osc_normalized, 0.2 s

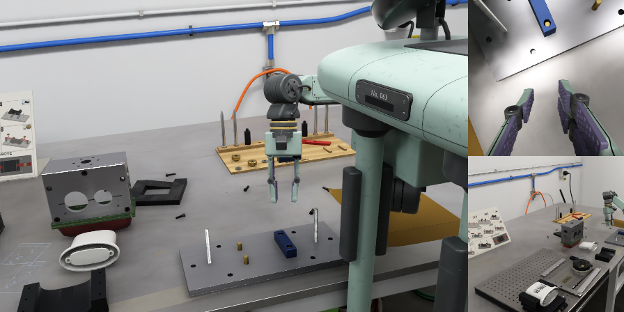R 377 183 77, -24 10 -96, 41 91 -1, 34. Base. Camera -477 496 516, 91 -21 -35, -25 -97 -6

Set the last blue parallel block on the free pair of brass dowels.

[0.328, -0.131, 0.000, -0.032, -0.060, -0.264, 0.44, 0.000, 0.000, 0.000]
